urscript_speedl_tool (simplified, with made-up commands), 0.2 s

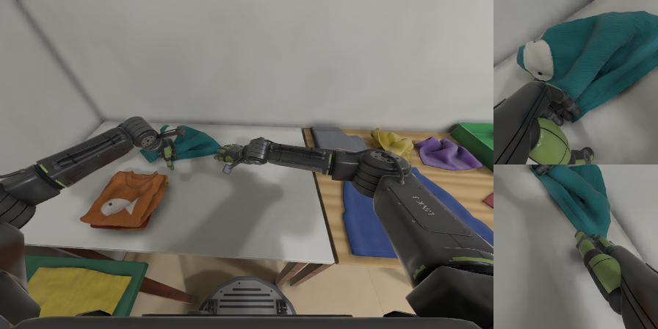R -56 536 454, -7 99 9, -63 -12 77, 29, tips 55 104 74, 27 143 97, 5 153 102, -17 145 97, -40 123 85. L -292 497 455, 4 99 -12, 21 -13 -97, 46, tips 15 -17 124, 21 -77 126, 4 -79 125, -13 -78 122, -28 -79 109. Base. Camera 1297, 0 75 66, 100 0 0

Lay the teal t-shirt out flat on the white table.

right: speedl(in_tool([-0.044, -0.074, -0.008, 0.02, 0.00, 0.07]), a=5)
right: rq_move(183)
right: set_thumb([0.000, 0.000, 0.000])
right: set_index([0.000, 0.000, 0.000])
right: set_middle([-0.005, 0.000, -0.003])
right: set_ring([0.000, 0.000, 0.000])
right: set_little([0.000, 0.000, 0.000])
left: speedl(in_tool([0.000, 0.000, 0.000, 0.00, 0.00, 0.00]), a=5)
left: rq_move(127)
left: set_thumb([0.000, 0.000, 0.000])
left: set_index([0.000, 0.000, 0.000])
left: set_middle([0.000, 0.000, 0.000])
left: set_ring([0.000, 0.000, 0.000])
left: set_little([0.000, 0.000, 0.000])
set_base([0.000, 0.000, 0.00])
